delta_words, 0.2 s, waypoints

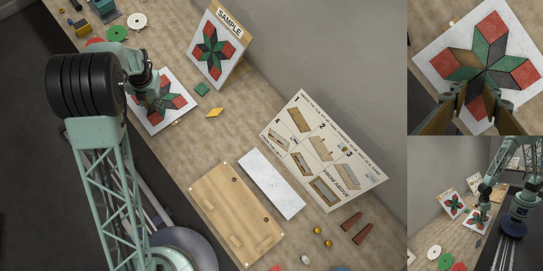R -238 1216 562, 0 100 -1, 99 0 -13, 37. Base. Camera 1272, -1 94 33, 100 1 0

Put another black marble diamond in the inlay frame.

R down 2 tipaway 0 close 9 B500500500
